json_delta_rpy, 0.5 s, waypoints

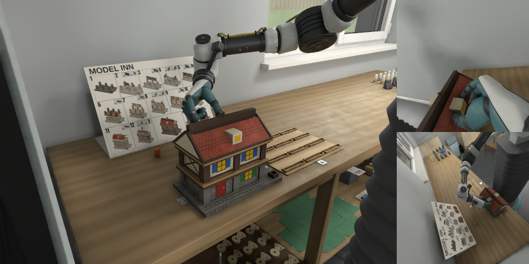R 363 -391 158, -29 75 -59, 94 35 0, 24, tips 15 20 125, 15 74 126, 6 44 74, -10 41 65, -21 39 60. Base. Camera 538 207 400, -21 -89 -40, -97 24 -2

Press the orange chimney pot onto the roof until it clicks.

{"arm": {"position": {"x": 4.9, "y": -11.7, "z": 34.3}, "rotation": {"roll": 0.0, "pitch": 0.1, "yaw": 0.1}, "thumb": {"thumb_x": 0.0, "thumb_y": 0.5, "thumb_z": 0.0}, "index": {"index_x": -0.1, "index_y": 0.8, "index_z": 0.0}, "middle": {"middle_x": 0.0, "middle_y": -0.5, "middle_z": -0.1}, "ring": {"ring_x": 0.0, "ring_y": -1.0, "ring_z": 0.9}, "little": {"little_x": 0.3, "little_y": 0.1, "little_z": 0.1}}, "base": {"forward": 0.3, "left": 0.4, "turn_left": 0.0}}
